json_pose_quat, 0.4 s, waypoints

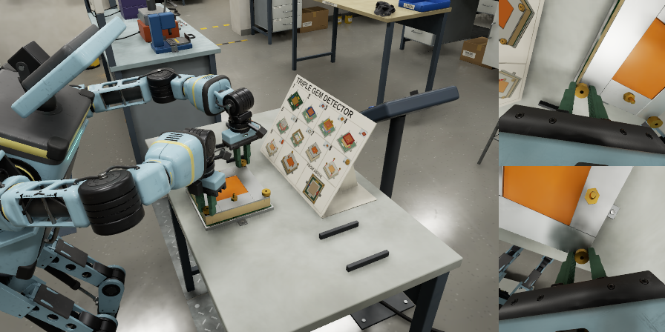R 507 -141 64, 0 0 -100, 80 -60 0, 25. L 629 79 65, 0 0 -100, -87 -50 0, 23. Base. Camera 554 -1004 749, 7 84 -54, 99 -12 -5
{"right": {"position": [0.507, -0.141, 0.064], "rotation": [0.000, -0.895, -0.445, 0.000], "gripper": 0.025}, "left": {"position": [0.629, 0.079, 0.065], "rotation": [0.002, -0.866, 0.500, 0.001], "gripper": 0.023}, "base": [0.000, 0.000, 0.000]}

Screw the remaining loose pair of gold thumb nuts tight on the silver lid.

{"right": {"position": [0.507, -0.141, 0.065], "rotation": [0.000, -1.000, -0.013, 0.000], "gripper": 0.000}, "left": {"position": [0.629, 0.080, 0.066], "rotation": [0.002, -0.563, 0.827, 0.000], "gripper": 0.000}}
